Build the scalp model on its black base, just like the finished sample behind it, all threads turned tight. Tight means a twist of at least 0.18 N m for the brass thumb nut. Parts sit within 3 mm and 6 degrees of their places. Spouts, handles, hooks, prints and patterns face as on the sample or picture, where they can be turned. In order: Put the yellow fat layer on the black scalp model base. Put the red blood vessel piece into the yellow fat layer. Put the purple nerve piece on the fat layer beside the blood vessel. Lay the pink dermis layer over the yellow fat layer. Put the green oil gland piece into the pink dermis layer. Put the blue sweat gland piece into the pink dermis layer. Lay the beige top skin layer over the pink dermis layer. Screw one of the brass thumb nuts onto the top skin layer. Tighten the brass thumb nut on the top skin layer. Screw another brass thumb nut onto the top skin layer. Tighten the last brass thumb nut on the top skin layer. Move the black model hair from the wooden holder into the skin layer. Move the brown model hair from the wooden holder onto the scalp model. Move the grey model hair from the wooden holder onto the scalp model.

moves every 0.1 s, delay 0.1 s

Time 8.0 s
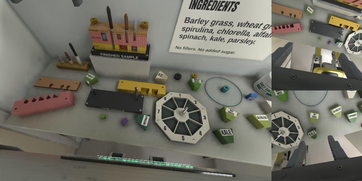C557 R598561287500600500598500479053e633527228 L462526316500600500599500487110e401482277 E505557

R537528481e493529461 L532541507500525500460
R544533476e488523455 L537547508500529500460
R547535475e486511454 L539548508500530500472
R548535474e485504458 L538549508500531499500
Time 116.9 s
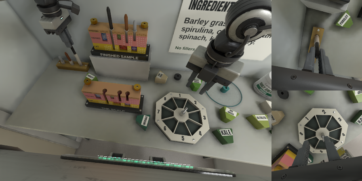C557 R552582305500600500578500438035e614505276 L429583365500600500486500401010e401518299 E505557

L514454483e495477491
L522454473e493479488
L528458465e492483487
L532464460e494484488
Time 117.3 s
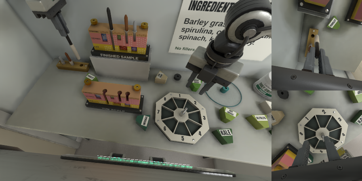C557 R552583305500600500578500438035e614506276 L435565358500600501486501401010e399510295 E505557

L535474456e495487490
L538484454e497490493
L539493452e500490496
L539499452e503491499
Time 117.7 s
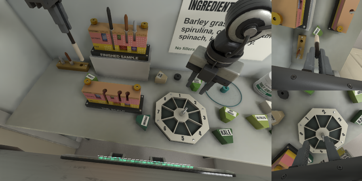C557 R552582305500600500578500438035e614506276 L449553340500600501486501401010e397504290 E505557

L539501452e507491502
L538501454e511490505
L532506461e512491506
L525511470
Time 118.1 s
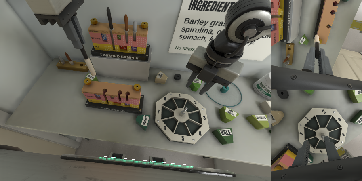C557 R552582305500600500578500438035e614506276 L465553319499600501486501401010e400500291 E505557

L516514481
L509515491
L504511497
L501506499
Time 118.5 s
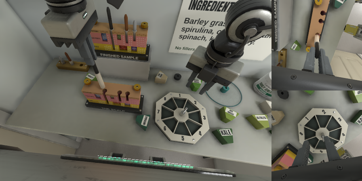C557 R552582305500600500578500438035e614505276 L473558310500600500486500401010e403499293 E505557

L500503500
hold
hold
hold
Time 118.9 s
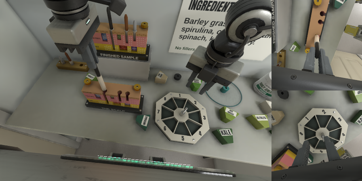C557 R552582305500600500578500438035e614505276 L473560310500600500486500401010e403500294 E505557

L500502500
L500504500
L500508500
L500511500
L499514500
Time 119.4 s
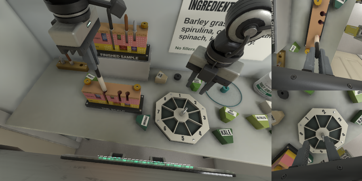C557 R552582305500600500578500438035e614505276 L473561310500600500486500401010e403500294 E505557

L500517500
L500518500
L500517500
L500517500e501504503
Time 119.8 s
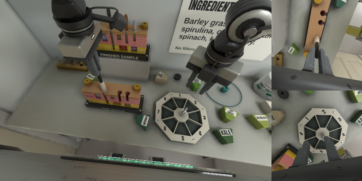C557 R552582305500600500578500438035e614505276 L473568310500600500486500401010e403504296 E505557

L500517500
L500517500
L500517500
L500516500
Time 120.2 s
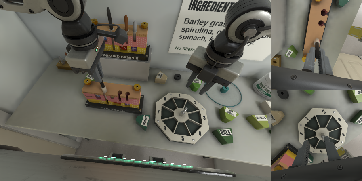C557 R552582305500600500578500438035e614506276 L473576310500600500486500401010e404506297 E505557

L500512500
L500508500
L500505500
hold
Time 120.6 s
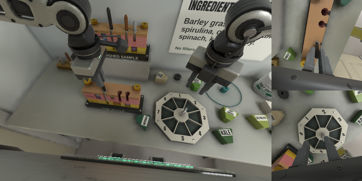C557 R552582305500600500578500438035e614506276 L473582310500600500486500401010e404509299 E505557

hold
L500501500500500500511
hold
hold
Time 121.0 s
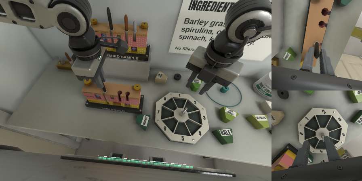C557 R552582305500600500578500438035e614506276 L473582310500600500486500401021e404509299 E505557

hold
L500498500
L500493500
L500486500
L499478501
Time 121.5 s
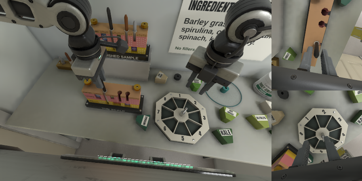C557 R552582305500600500578500438035e614506276 L473581310500600500486500401021e404509298 E505557

L497474504e496487492
L489481511
L481491519
L471497529
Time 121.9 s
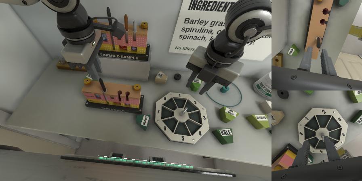C557 R552582305500600500578500438035e614505276 L471572312500600501486501401021e402505295 E505557

L462500537500500500505
L458500542
L456500543e490505491
L456500543
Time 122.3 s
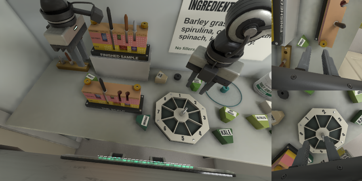C557 R552582305500600500578500438035e614505276 L456571327500600500486500401026e395509290 E505557

L457500544
L457502544
L457506544
L459516542
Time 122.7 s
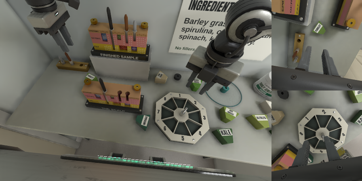C557 R552582305500600500578500438035e614506276 L437571346501600500486500401026e393512289 E505557

L461528540
L468537534e514513517
L476540526
L486532516
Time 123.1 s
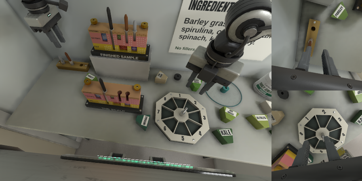C557 R552582305500600500578500438035e614505276 L420582362501600500486500401026e397517295 E505557

L494522508
L499512503
L501507501
hold
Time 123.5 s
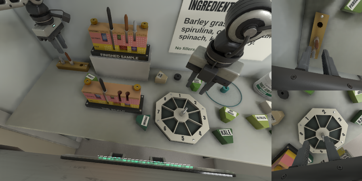C557 R552582305500600500578500438035e614505276 L416592366500600500486500401026e400522298 E505557

hold
hold
L500505500
L500510500
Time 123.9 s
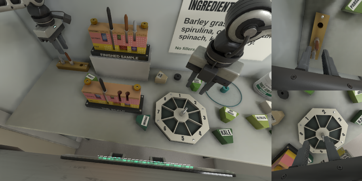C557 R552582305500600500578500438035e614505276 L416593367500600501486501401026e400522298 E505557

L500515500
L500516501
L500513500
L500509500500501500500
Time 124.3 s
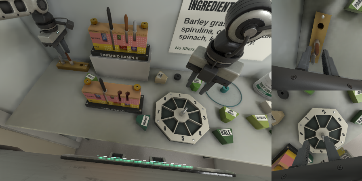C557 R552582305500600500578500438035e614506276 L416599367500600500486500401026e401525299 E505557

L500505500
L500503500500500500474
hold
L500500500500499500500
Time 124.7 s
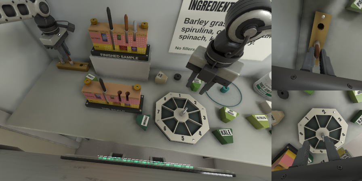C557 R552582305500600500578500438035e614505276 L416601367500600500486500401011e401526299 E505557

hold
hold
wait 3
L500497500
L500493500
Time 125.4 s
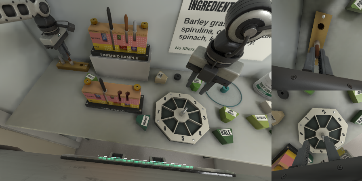C557 R552582305500600500578500438035e614505276 L416601367500600500486500401010e401526299 E505557

L500488500
L501483500
L504471499e498484497
L510458497
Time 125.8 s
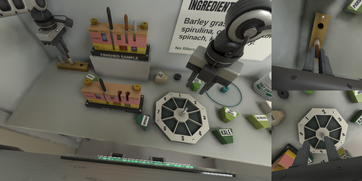C557 R552582305500600500578500438035e614505276 L417595367500600500486500401010e400524298 E505557

L521450493
L531449489
L539451485
L543455482e506477499
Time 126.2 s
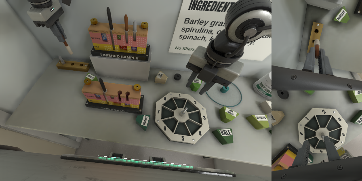C557 R552582305500600500578500438035e614506276 L427574363500600501486501401010e399515296 E505557

L546461478e508476499
L547468474
L549481470
L549492466
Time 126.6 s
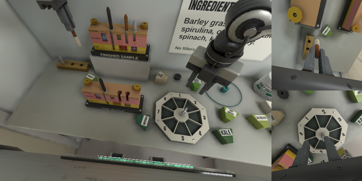C557 R552582305500600500578500438035e614506276 L447558353500600501486501401010e402506296 E505557

L547500463e509491503
L545503461e510490503
L542506458e512492505
L540509455e512494506
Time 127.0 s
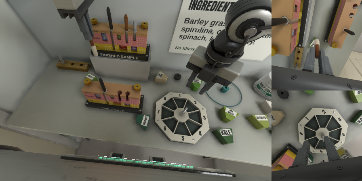C557 R552582305500600500578500438035e614505276 L467558337500600501486501401010e406501297 E505557

L538512452e514495507
L534514452e516494507
L527518458
L520521466
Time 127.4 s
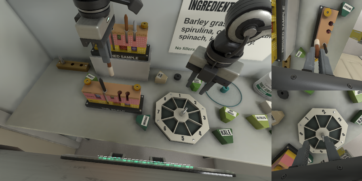C557 R552582305500600500578500438035e614506276 L482564317500600501486501401010e412499300 E505557

L512521478
L506518489
L503512496
L501507500
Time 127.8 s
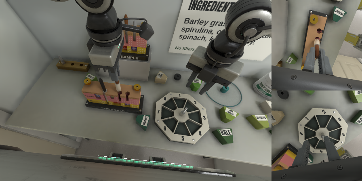C557 R552582305500600500578500438035e614505276 L487572308500600500486500401010e417500303 E505557

hold
hold
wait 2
L500502500
L500505499
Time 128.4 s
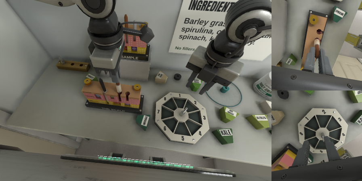C557 R552582305500600500578500438035e614505276 L487573308500600500486500401010e417501304 E505557

L500508499
L500510500
L500512500e502503502
L500515500e503504503
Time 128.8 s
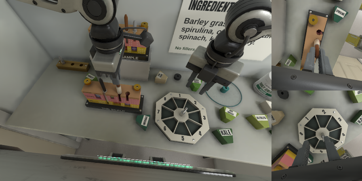C557 R552582305500600500578500438035e614505276 L487576308500600500486500401010e418503304 E505557

L500516500e502505503
L500515500
L500513500
L500511500
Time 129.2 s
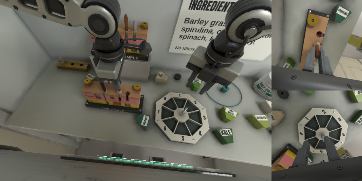C557 R552582305500600500578500438035e614505276 L487583308500600500486500401010e419505306 E505557

L500508500
L500505500
hold
hold
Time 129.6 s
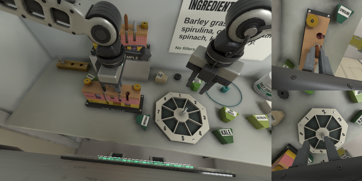C557 R552582305500600500578500438035e614505276 L487586308500600500486500401010e420506307 E505557

L500501500500500500511
hold
hold
hold
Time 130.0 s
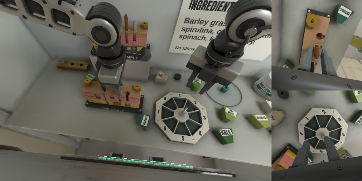C557 R552582305500600500578500438035e614505276 L487586308500600500486500401021e420507307 E505557

L500498500
L500493500
L499486500
L498474501
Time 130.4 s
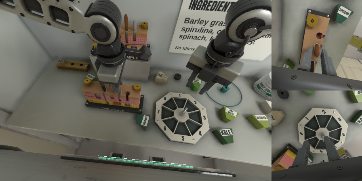C557 R552582305500600500578500438035e614505276 L487584308500600500486500401021e419506306 E505557

L496466503
L488469509
L479479516e478493486
L467489524
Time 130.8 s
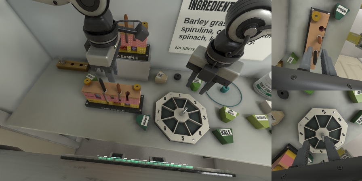C557 R552582305500600500578500438035e614505276 L483572311500600501486501401021e415502303 E505557

L457497531500500500505
L452500534
L451501535
L452500535500500501500e479508484
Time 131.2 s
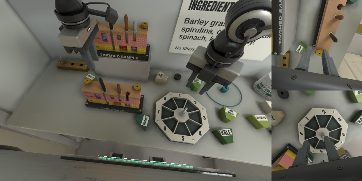C557 R552582305500600500578500438035e614506276 L465570324501600500486500401026e402505295 E505557

L452500536e485505487
L451500536
L451501536
L451502535
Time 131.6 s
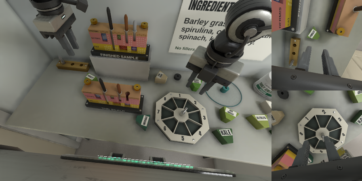C557 R552582305500600500578500438035e614506276 L444570339500600500486500401026e394509289 E505557

L452504535
L453514535e502508505
L455525534e506508509
L458534532
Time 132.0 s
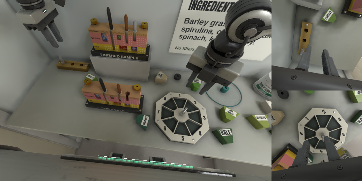C557 R552582305500600500578500438035e614505276 L423575354500600500487500401026e392513289 E505557

L461539530
L467542525
L474541520
L485532513
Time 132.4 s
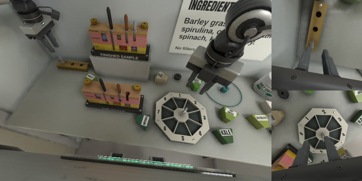C557 R552582305500600500578500438035e614505276 L407591365500600499486500401026e397520295 E505557

L495521507
L500512503
L501506501
L501503501
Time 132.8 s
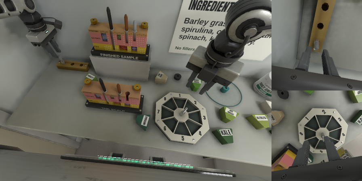C557 R552582305500600500578500438035e614505276 L404600368500600500486500401026e400526298 E505557

hold
hold
hold
L500504500
L499510500
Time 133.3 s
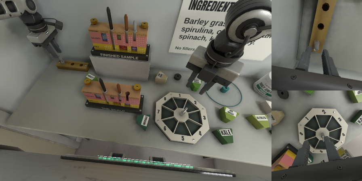C557 R552582305500600500578500438035e614505276 L404600368500600500486500401026e400527299 E505557

L499515500
L500516500
L501513500500501500500
L500510500
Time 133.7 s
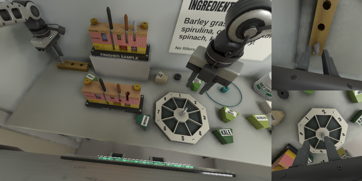C557 R552582305500600500578500438035e614505276 L404606368500600500486500401026e401529299 E505557

L500505500
L500503500500500500474
hold
L500500500500499500500
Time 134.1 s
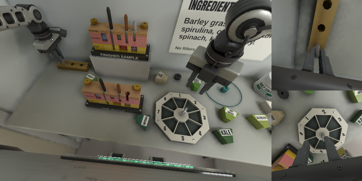C557 R552582305500600500578500438035e614505276 L404608368500600500485500401011e402531300 E505557

Le501496501
hold
hold
hold
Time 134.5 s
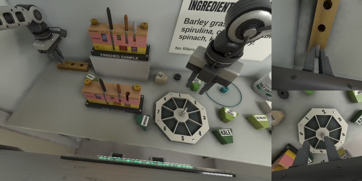C557 R552582305500600500578500438035e614506276 L404609368500600500486500401010e402530300 E505557

L500497500
L500493500
L500488500
L500484500
L503472498
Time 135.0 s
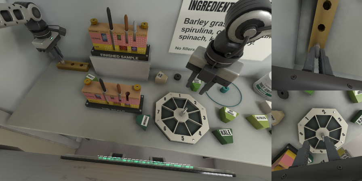C557 R552582305500600500578500438035e614506276 L404606368500600500486500401010e402529299 E505557

L508460495
L517452488
L526450482e488472486
L533453477
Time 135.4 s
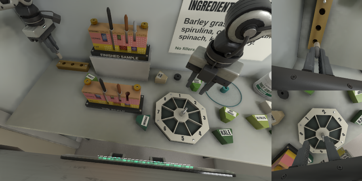C557 R552582305500600500578500438035e614506276 L408590366500600501486501401010e397521295 E505557

L538459474
L543468471
L547476468
L550484466e501488497
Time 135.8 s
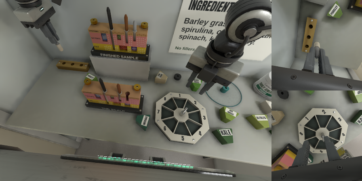C557 R552582305500600500578500438035e614505276 L424572355500600501486501401010e393512290 E505557

L551490466e504488500
L551493466e508488504
L551494466
L551495466
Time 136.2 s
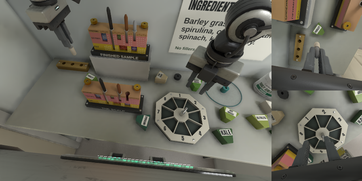C557 R552582305500600500578500438035e614505276 L445566341499600501486501401010e395507289 E505557

L551496466
L550497466e523486514
L550497466e527484515
L550497466e532485516
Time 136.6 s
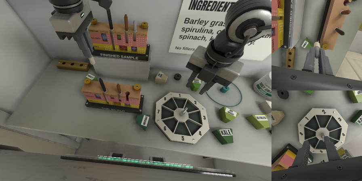C557 R552582305500600500578500438035e614505276 L467564326499600501486501401010e403502294 E505557

L549500467e536487517
L544506470e535492516
L536514475e533498515
L525526484e525505513
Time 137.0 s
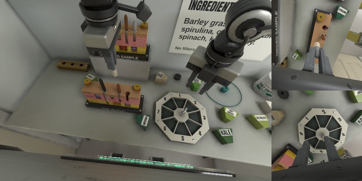C557 R552582305500600500578500438035e614505276 L487565312499600501486500401010e417497302 E505557

L514534491e518511512
L506529496e509512509
L502519500e504509505
L500511501e501505502
